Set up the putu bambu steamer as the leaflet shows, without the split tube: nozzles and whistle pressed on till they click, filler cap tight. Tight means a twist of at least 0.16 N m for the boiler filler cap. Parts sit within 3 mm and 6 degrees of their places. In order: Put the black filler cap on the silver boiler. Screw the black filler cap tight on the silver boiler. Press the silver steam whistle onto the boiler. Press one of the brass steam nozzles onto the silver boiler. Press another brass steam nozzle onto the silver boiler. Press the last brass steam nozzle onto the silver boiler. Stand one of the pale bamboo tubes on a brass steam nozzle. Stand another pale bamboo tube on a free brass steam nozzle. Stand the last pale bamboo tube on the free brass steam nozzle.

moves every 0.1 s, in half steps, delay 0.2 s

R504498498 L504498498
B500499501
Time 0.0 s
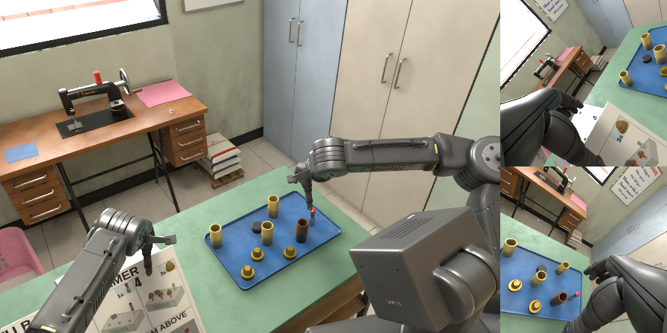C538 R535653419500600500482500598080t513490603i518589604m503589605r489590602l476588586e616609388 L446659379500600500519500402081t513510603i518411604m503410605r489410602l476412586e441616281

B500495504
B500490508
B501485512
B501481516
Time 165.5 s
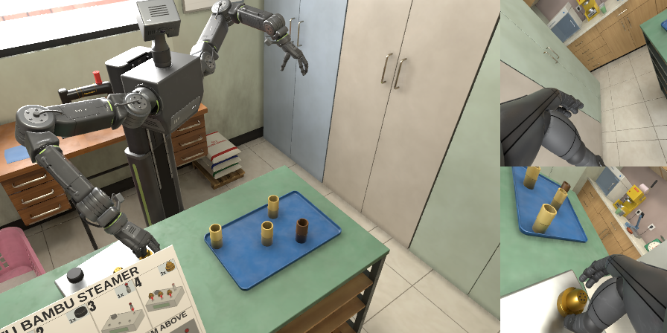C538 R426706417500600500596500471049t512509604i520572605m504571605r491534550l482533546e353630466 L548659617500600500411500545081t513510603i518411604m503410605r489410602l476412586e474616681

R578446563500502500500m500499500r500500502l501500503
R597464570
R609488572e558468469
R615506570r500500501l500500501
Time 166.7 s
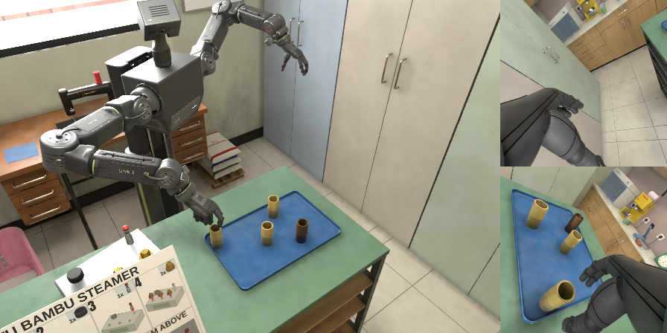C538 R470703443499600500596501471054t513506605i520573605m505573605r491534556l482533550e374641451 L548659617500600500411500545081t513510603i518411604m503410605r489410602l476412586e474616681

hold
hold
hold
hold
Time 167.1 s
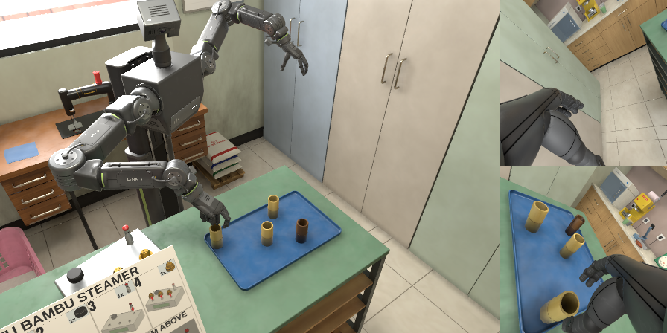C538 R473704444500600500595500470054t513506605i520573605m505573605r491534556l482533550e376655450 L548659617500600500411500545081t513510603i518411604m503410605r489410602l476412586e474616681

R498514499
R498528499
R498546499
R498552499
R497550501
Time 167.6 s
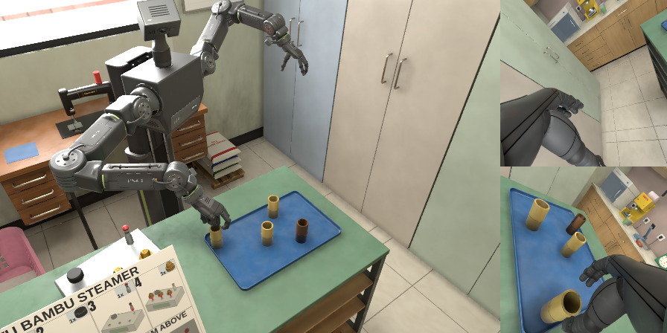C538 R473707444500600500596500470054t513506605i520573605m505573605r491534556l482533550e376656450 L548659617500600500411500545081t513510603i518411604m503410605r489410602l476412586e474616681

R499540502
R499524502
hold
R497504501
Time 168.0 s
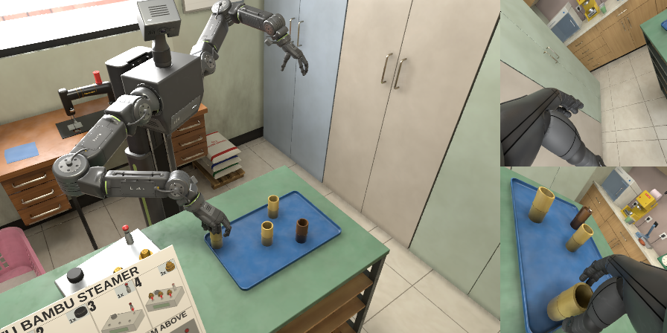C538 R474714444500600500596500470054t513506605i520573605m505573605r491534556l482533550e377661450 L548659617500600500411500545081t513510603i518411604m503410605r489410602l476412586e474616681

hold
hold
hold
Rt500504500i500494500m500495500
hold
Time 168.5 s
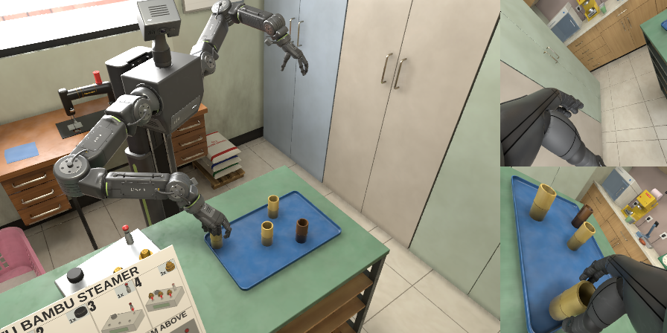C538 R473716444500600500596500470054t513506605i520573605m505573605r491534556l482533550e377662450 L548659617500600500411500545081t513510603i518411604m503410605r489410602l476412586e474616681

Rt500504500m500495500
Rt500504500i500495500m500495500
Rt500504500i500495500m500495500
Rt500504500i500495500m500495500
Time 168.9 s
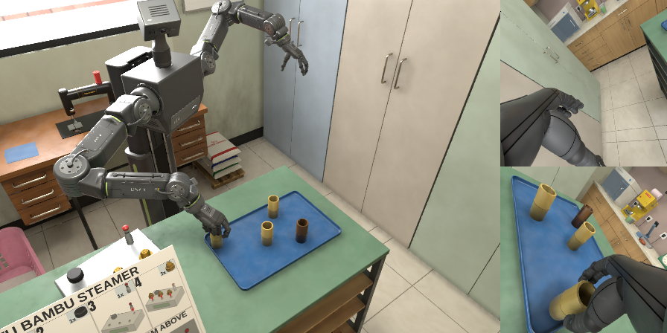C538 R473716444500600500596500470045t513510605i520567605m505568605r491534556l482533550e377662450 L548659617500600500411500545081t513510603i518411604m503410605r489410602l476412586e474616681

Rt500504500i500495500m500495500
Rt500504500i500496500m500495500
Rt500505500i500496500m500495500
Rt499500500i500501500m500495500
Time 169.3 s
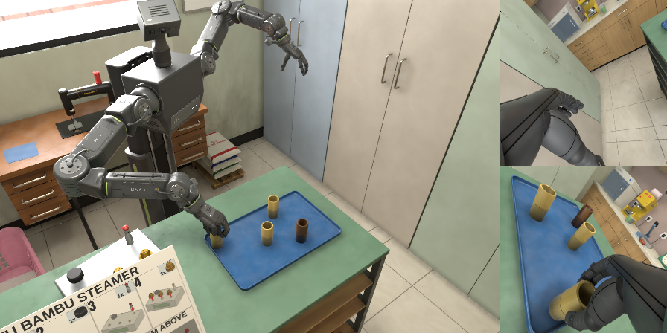C538 R473716444500600500596500470035t513514605i520561605m505562605r491534556l482533550e377662450 L548659617500600500411500545081t513510603i518411604m503410605r489410602l476412586e474616681

R496490498t501512498i500495499m500495498r500500499l500500499
R493472496t502524493i499489497m500490496r500500497l500500498
R479452483t503534488i498484496m500486494l501500498
R458438463500502500500l501501498e480356504
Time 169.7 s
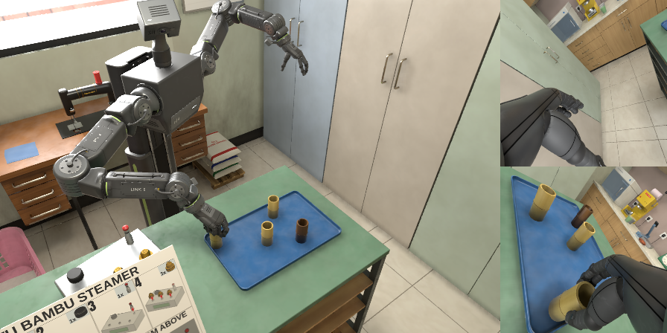C538 R473715444500600500596500470031t513515605i520559605m505559605r491534555l482533550e377662450 L548659617500600500411500545081t513510603i518411604m503410605r489410602l476412586e474616681

R439430443500504500500t503532488i498483495m499483493r500500498l501501498e478316518
R425426427501506498500t503531489r500500498e476318535
R418426419501508498500r500500498l500500498e469360545
R413426414499508497500
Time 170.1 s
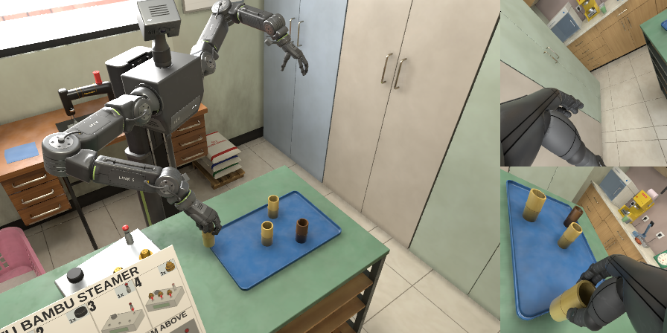C538 R467706438500600500595500470029t513518604i520559605m505560605r491534552l482534547e374643451 L548659617500600500411500545081t513510603i518411604m503410605r489410602l476412586e474616681

R411430413498508499500r500500498l500500498
R411432413500506500500
R409436417501506503500
R407442418502506501500r500501498l500501498
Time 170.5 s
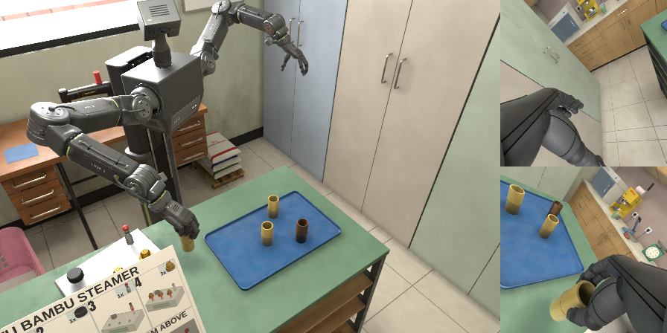C538 R453694424501600500594499466029t513518604i520559605m504559605r491534550l482534545e368624458 L548659617500600500411500545081t513510603i518411604m503410605r489410602l476412586e474616681

R401450420499506502500
R397460420500506500500
R392472422499506502500
R388482424501506503500r500501499
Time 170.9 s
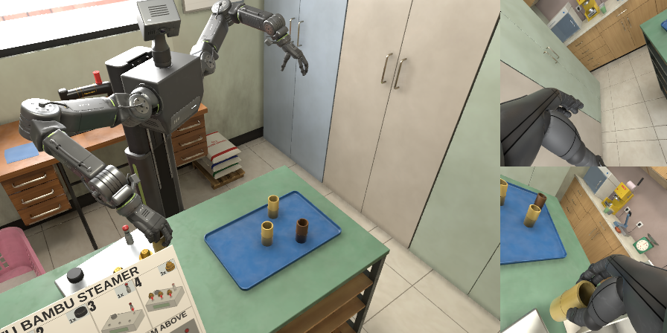C538 R438685410501600500593499462029t513518604i520559605m504559605r492535548l482535543e361624463 L548659617500600500411500545081t513510603i518411604m503410605r489410602l476412586e474616681

R384492427501506503500
R384496429499506502500
R385498430499506502500
R389500431499506502500
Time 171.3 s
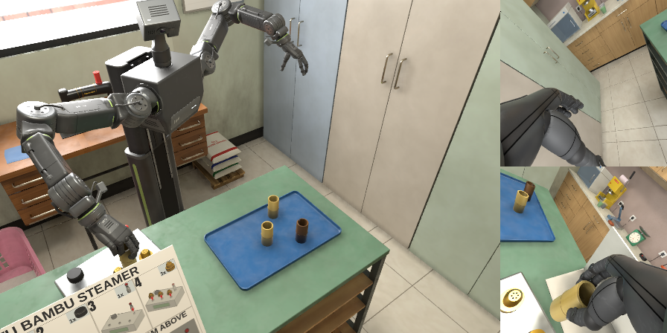C538 R420682398501600500591499459029t513518604i520559605m504559605r492536547l482535543e356627465 L548659617500600500411500545081t513510603i518411604m503410605r489410602l476412586e474616681

R402504440501506503500e509520487
R423508453t502532489
R448508470501504503500
hold
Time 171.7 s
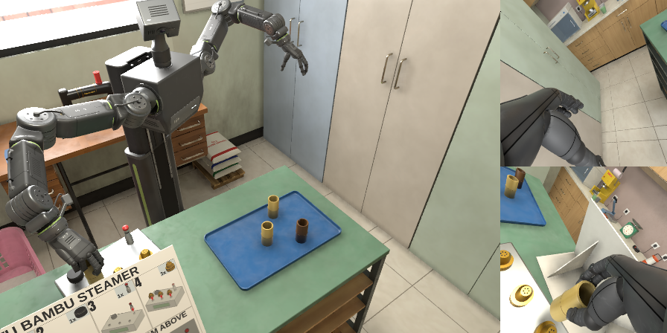C538 R404682388501600500590499456028t513518604i520558605m504559605r492536547l482535543e355631464 L548659617500600500411500545081t513510603i518411604m503410605r489410602l476412586e474616681

R488502496
hold
hold
hold
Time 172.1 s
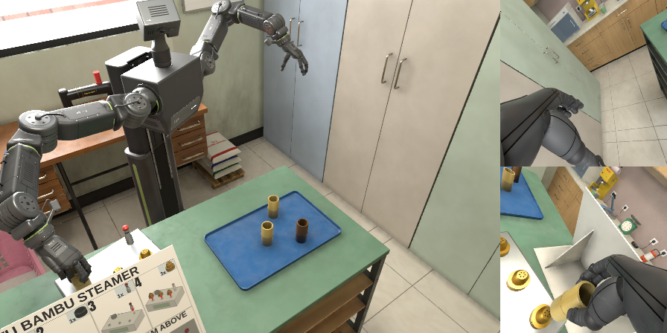C538 R397683384500600500589500454028t513517604i520558605m504559605r492536547l482535543e357633463 L548659617500600500411500545081t513510603i518411604m503410605r489410602l476412586e474616681

hold
hold
R501498503
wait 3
R496514512
R495528520
R494538521
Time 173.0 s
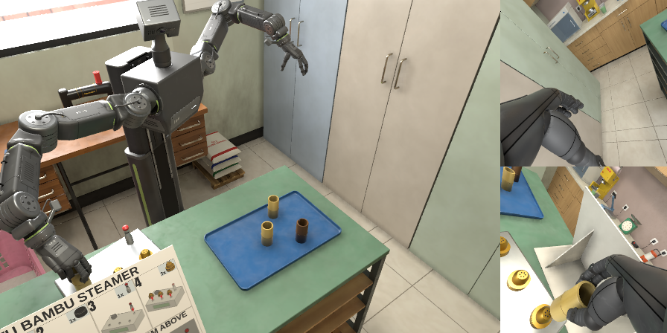C538 R398683384500600500589500454028t513517604i520558605m504559605r492536547l482535543e357632463 L548659617500600500411500545081t513510603i518411604m503410605r489410602l476412586e474616681

R495538515
R496536509
R497532505
R500530504
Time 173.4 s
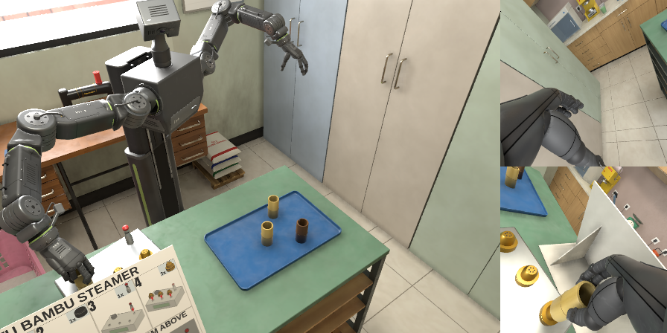C538 R397688386500600500589500454028t513517604i520558605m504559605r492536547l482535543e355633464 L548659617500600500411500545081t513510603i518411604m503410605r489410602l476412586e474616681

R501528503
R501520503
hold
hold
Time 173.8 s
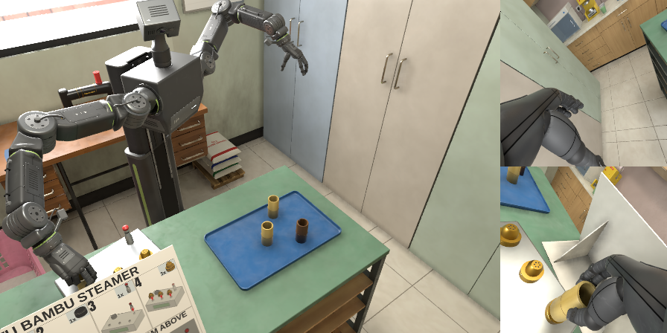C538 R397694387500600500589500454028t513517604i520558605m504559605r492536547l482535543e355634464 L548659617500600500411500545081t513510603i518411604m503410605r489410602l476412586e474616681

hold
hold
Rt501517496i498492498m501491498
R500502500t500501500i500500501m500499500
R500500500t500499500i500501500m500501500
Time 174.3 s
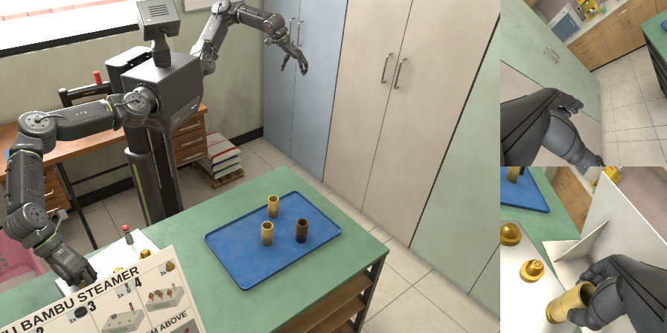C538 R397694387500600500589500454028t512517604i520558605m504559605r492536547l482535543e355635464 L548659617500600500411500545081t513510603i518411604m503410605r489410602l476412586e474616681

Rt500499500i501502500m500502500
R497496501t500499500i500502500m500502500
Rt500498500i500503500m500503500
R499494502498500499500t501493499i500508500m500508500r500500502l500500502
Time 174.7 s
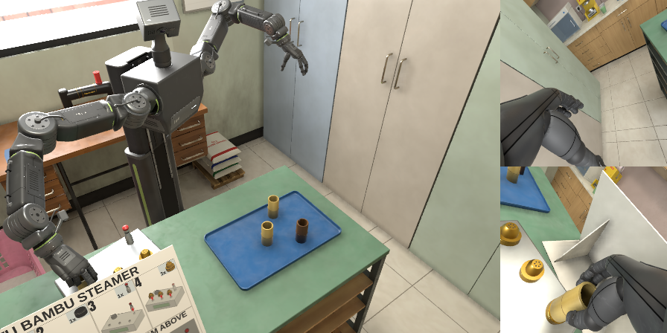C538 R397694387500600500589500454033t512514605i520559605m504561605r492536547l482535543e355635464 L548659617500600500411500545081t513510603i518411604m503410605r489410602l476412586e474616681

R499492502t501490500i500512500m501511500r500499503l500499503
R499476502t501493500m501508500r500498504l500498505
R503458504t500497500r500499505
R522436513r500500503l500500503
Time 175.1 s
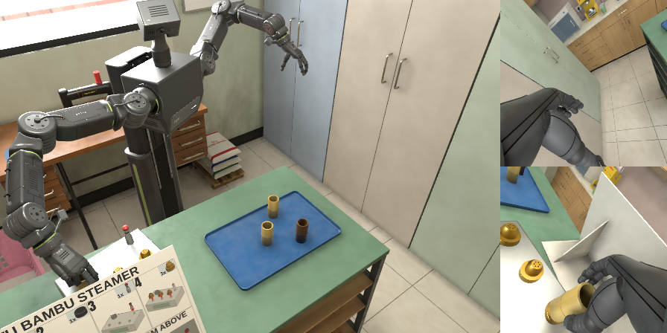C538 R397694387500600500589500454050t513507604i520569605m504570605r492535549l482534545e355634464 L548659617500600500411500545081t513510603i518411604m503410605r489410602l476412586e474616681

R547428526r500500503l501500501
R579442539l501500501
R602464551500502500500r500500502e511460505
R617488556l500500501e518462500
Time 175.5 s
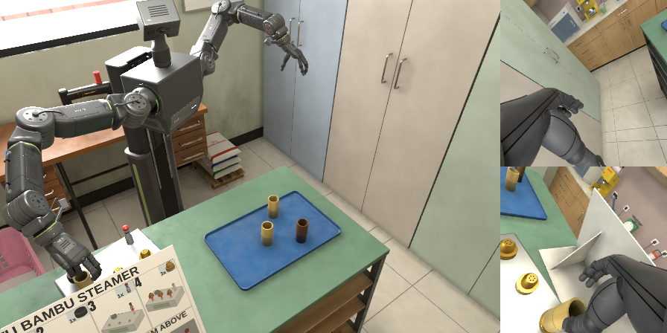C538 R401684388500600500589500454053t513506604i520573605m505572605r492534554l482533548e354631465 L547659617500600500411500545081t513510603i518411604m503410605r489410602l476412586e474616681

R624502560501502498500r500500501l500500501
R626510561
R626512561
R626512561501502498500
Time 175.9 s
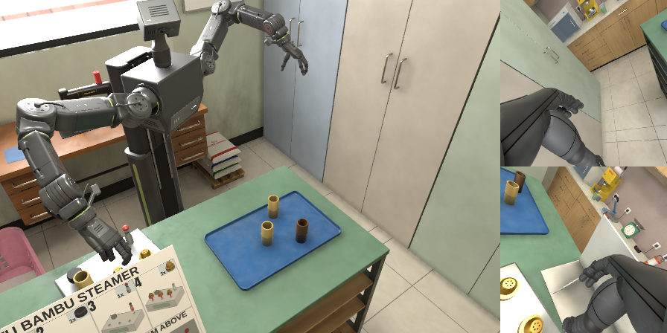C538 R420682397499600500588500453053t513506604i520573605m505572605r492534555l482533550e356625466 L548659617500600500411500545081t513510603i518411604m503410605r489410602l476412586e474616681

R626512561
R625512562e559482471
R624514561e564484469
R623518563e571486469
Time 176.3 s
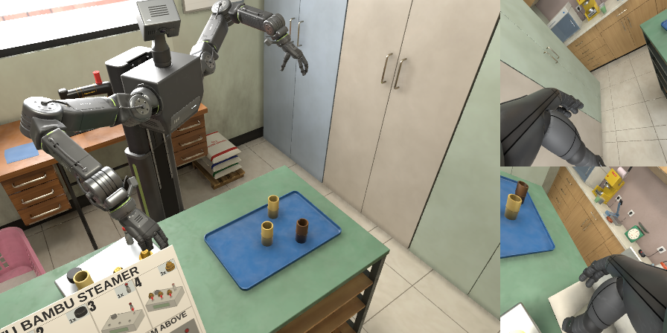C538 R440684406499600500588501452053t513506604i520573605m505572605r492534555l482533550e363622462 L548659617500600500411500545081t513510603i518411604m503410605r489410602l476412586e474616681

R622522565e579488468
R619526566e590484471
R616530567
R616532567
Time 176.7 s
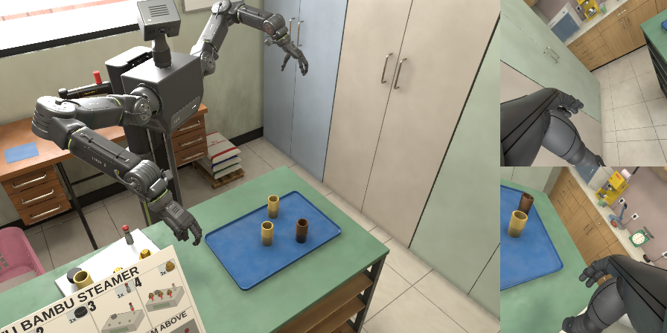C538 R458686415499600500588501452053t513506604i520573605m505572605r492534555l482533550e374619457 L548659617500600500411500545081t513510603i518411604m503410605r489410602l476412586e474616681

R618534568
R617534570499498497500
R617536570
R617536570501496498500
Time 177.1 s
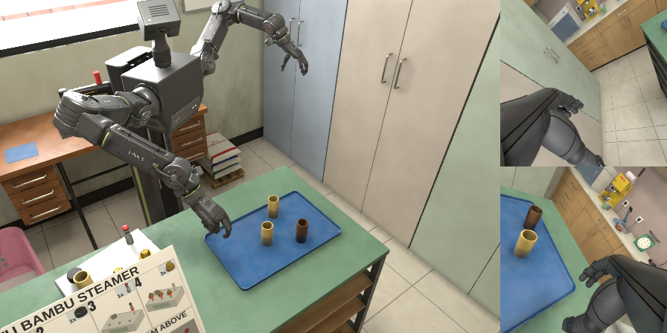C538 R480692426499600500588501452053t513506604i520573605m505572605r492534555l482533550e392614454 L548659617500600500411500545081t513510603i518411604m503410605r489410602l476412586e474616681

R616536569e617518502
R614536568e604540498
R606534561500498496500e597544502
R588530548e583536508
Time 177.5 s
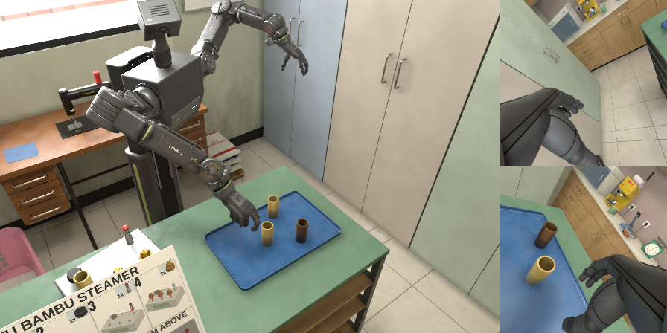C538 R499698437499600500589501454053t513506604i520573605m505572605r492534555l482533550e413612455 L548659617500600500411500545081t513510603i518411604m503410605r489410602l476412586e474616681

R564526537e564530507
R537516520e537524503
R516508508
hold
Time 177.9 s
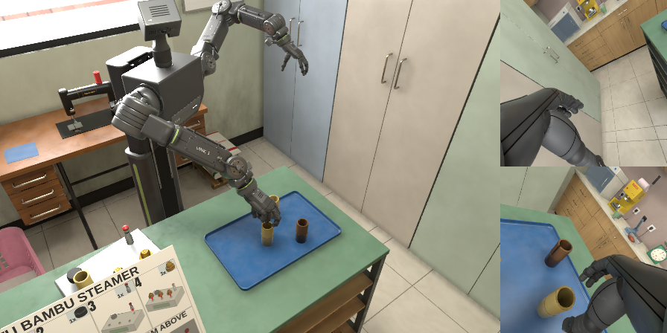C538 R513703445500600500589500455053t513506604i520573605m505572605r492534555l482533550e427618456 L548659617500600500411500545081t513510603i518411604m503410605r489410602l476412586e474616681

hold
R498498499500500500500
hold
hold
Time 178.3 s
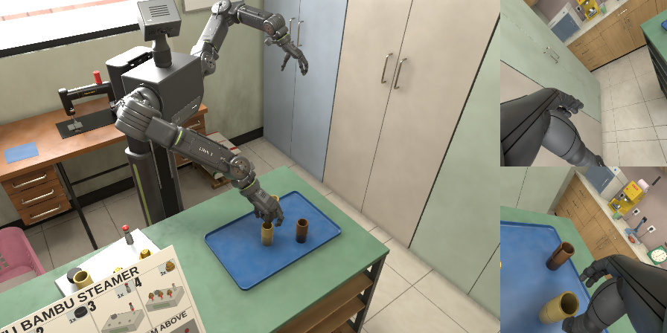C538 R514704446500600500589500455053t513506604i520573605m505572605r492534555l482533550e429620455 L548659617500600500411500545081t513510603i518411604m503410605r489410602l476412586e474616681

hold
R497512501
R497528501
R497546501
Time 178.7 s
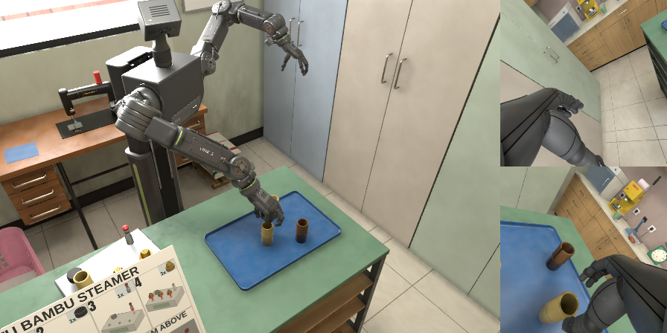C538 R515704446500600500589500455053t513506604i520573605m505572605r492534555l482533550e429620456 L548659617500600500411500545081t513510603i518411604m503410605r489410602l476412586e474616681

R498554499
R498550499
R497540501
R497524501
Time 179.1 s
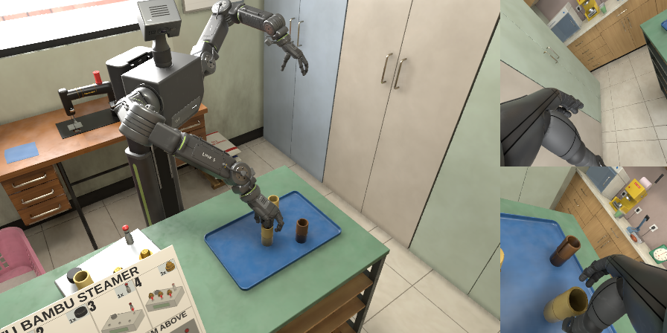C538 R515711446500600500589500455053t513506604i520573605m505572605r492534555l482533550e431623455 L548659617500600500411500545081t513510603i518411604m503410605r489410602l476412586e474616681

hold
hold
hold
hold
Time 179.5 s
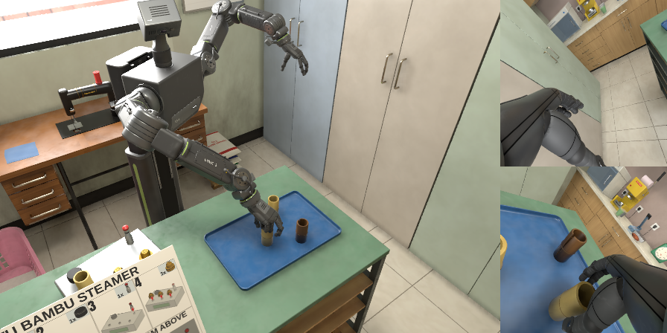C538 R515715446500600500589500455053t513506604i520573605m505572605r492534555l482533550e433626454 L548659617500600500411500545081t513510603i518411604m503410605r489410602l476412586e474616681

hold
R496500500
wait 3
R498498499
hold
hold
Rt500503500i500497500m500497500
Rt500506500i500495500m500495500
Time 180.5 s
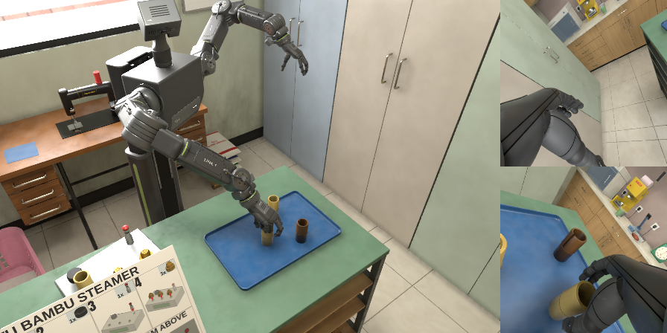C538 R514715446500600500589500455053t513506604i520573605m505572605r492534555l482533550e433627454 L548659617500600500411500545081t513510603i518411604m503410605r489410602l476412586e474616681

hold
Rt500505500i500495500m501495500
Rt500504500i500495500m501495500
Rt500504500i500495500m500495500
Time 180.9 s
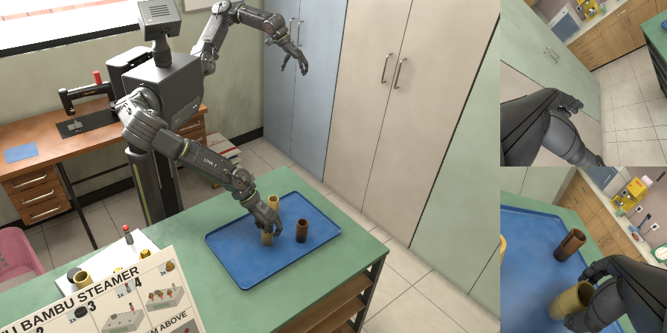C538 R514715446500600500589500455044t513511604i520568605m505568605r492534555l482533550e433627454 L548659617500600500411500545081t513510603i518411604m503410605r489410602l476412586e474616681

Rt500504500i500495500m500495500
Rt500504500i500495500m500495500
Rt500504500i500495500m500495500
Rt500499500i500494500m500500499
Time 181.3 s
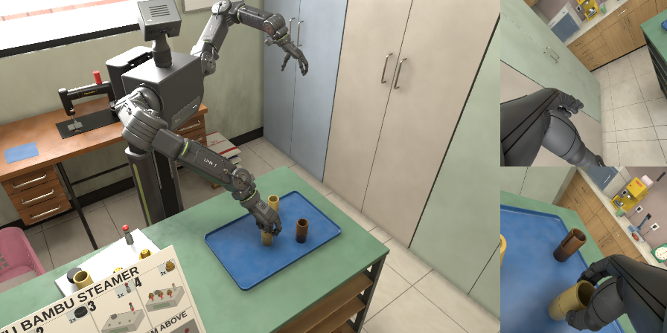C538 R514715446500600500589500455034t513515604i520562605m505562605r492534555l482533550e433627454 L548659617500600500411500545081t513510603i518411604m503410605r489410602l476412586e474616681

Rt501511498i499495499m500495498r500500499
Rt502524493i498490497m499490496r500500497l500500498
R496496500t503530491i498488496m499487496l501500498
R492482498t502523494i499489497m500490497
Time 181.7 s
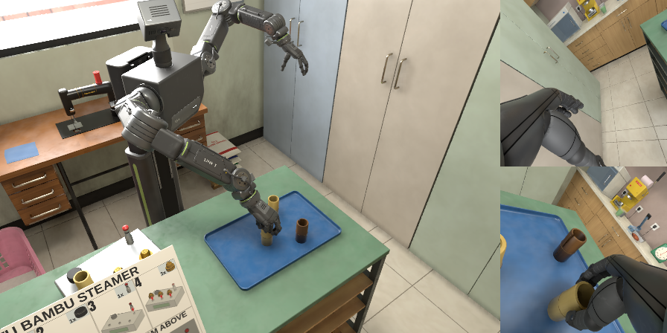C538 R514715446500600500589500455031t513515604i520559606m505560605r492534555l482533550e433627454 L548659617500600500411500545081t513510603i518411604m503410605r489410602l476412586e474616681

R483464494t502523494i499487497m500489497r500500498l501500498
R458446481r500500498
R429438467t502524493m500488496r500500498l500500498
R402436455t502526492i498486496r500500498l500500498
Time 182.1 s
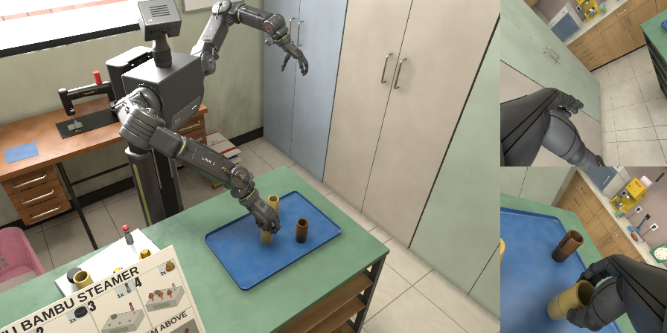C538 R513712445500600500589500455029t513517604i521560605m505559605r492534552l483533547e431625454 L548659617500600500411500545081t513510603i518411604m503410605r489410602l476412586e474616681

R387438448t503529490i497485495m500486495r500500498
R382442446t503532488i497483495m499485494r500500498l500500498
R381444447r500501498l500501498
R381446447
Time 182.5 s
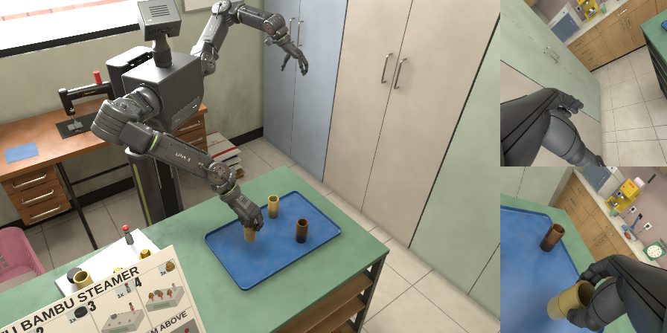C538 R498702438501600499589499454029t512517604i520559605m506559605r492534550l482533545e415620452 L548659617500600500411500545081t513510603i518411604m503410605r489410602l476412586e474616681

R383444448
R381446447e361548509
R382452450t504531489r499501499l500501499e374540520
R380458449e397512532
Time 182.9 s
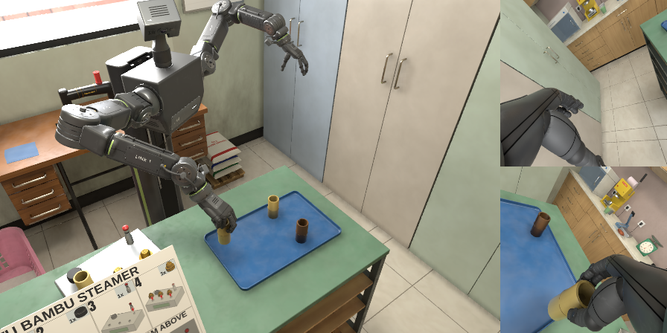C538 R479693429501600499589499454029t512518604i520560605m504559605r492535548l482534543e391622451 L548659617500600500411500545081t513510603i518411604m503410605r489410602l476412586e474616681

R378464448e413480544
R376470445e424468549
R370476442e431472548
R369482439
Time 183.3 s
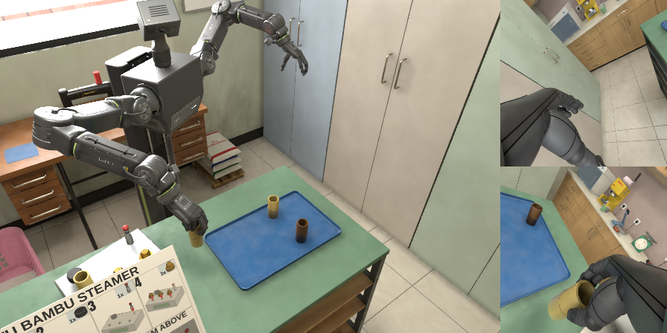C538 R463687422501600500589499455029t513518604i520560605m504559605r491535547l482535542e373625455 L548659617500600500411500545081t513510603i518411604m503410605r489410602l476412586e474616681

R368486439
R368490439
R369492439
R370492442
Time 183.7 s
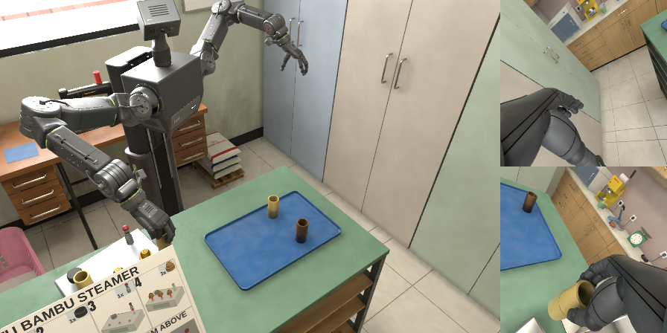C538 R440683411501600500589499455029t513518604i520560605m504559605r491535547l482535542e362622463 L548659617500600500411500545081t513510603i518411604m503410605r489410602l476412586e474616681

R377494446
R397498455
R421502465
R453502479
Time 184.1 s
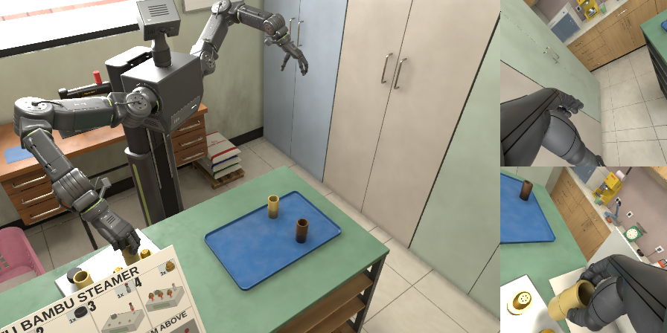C538 R420682402501600500589499455029t513518604i520560605m504559605r491535547l482535542e354625468 L548659617500600500411500545081t513510603i518411604m503410605r489410602l476412586e474616681

hold
R492500498
hold
hold
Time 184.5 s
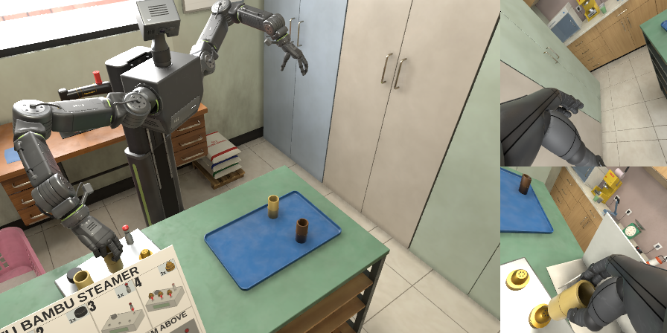C538 R412683398500600500589500455029t513518604i520560605m504559605r491535547l482535542e352627469 L548659617500600500411500545081t513510603i518411604m503410605r489410602l476412586e474616681

hold
R496514509
R493528514
R492538516
R494538513
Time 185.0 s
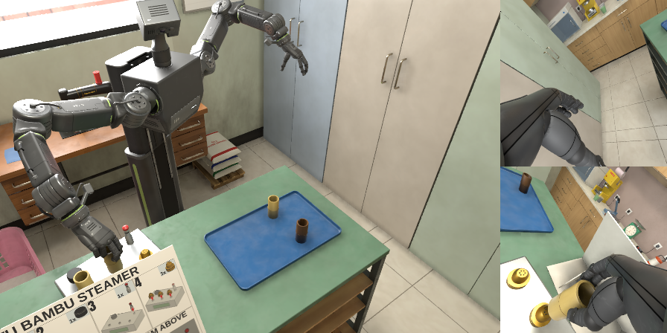C538 R412684399500600500589500454029t513518604i520560605m504559605r491535547l482535542e352627469 L548659617500600500411500545081t513510603i518411604m503410605r489410602l476412586e474616681

R496536507
R498532504
R499530502
R499528502
